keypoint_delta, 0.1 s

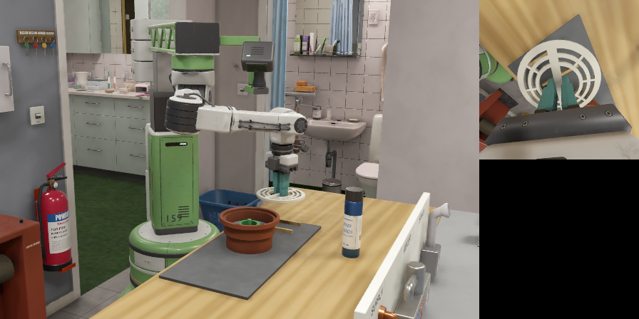R 134 462 1580, 1 100 0, 67 0 -74, 14. Base. Camera 591, 0 22 97, 100 -1 0

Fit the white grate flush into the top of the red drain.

R472484460502499496499500506 B500500500
